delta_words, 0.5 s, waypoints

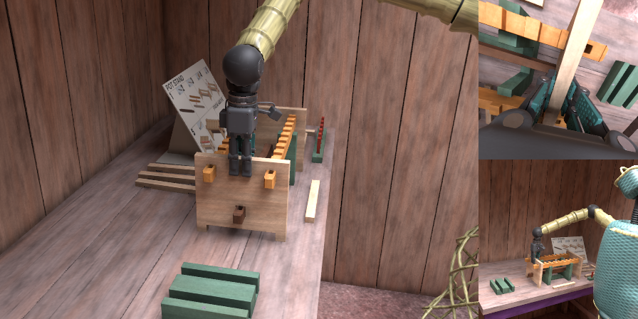R 7 436 964, -1 100 0, -22 0 -98, 20. Base. Camera 621, 0 40 92, 100 0 0

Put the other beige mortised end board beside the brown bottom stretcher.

R away 1 tipaway 0 open 23 B500500500
